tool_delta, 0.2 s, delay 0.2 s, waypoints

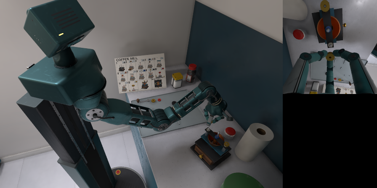R 351 758 576, 0 100 0, -100 0 10, 19, tips 0 -16 152, 16 9 152, -16 9 152. Base. Camera 991, -3 68 73, 100 4 0

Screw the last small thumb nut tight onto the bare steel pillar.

R497501500500500501486t500515492i481489489m519489488 B500500488
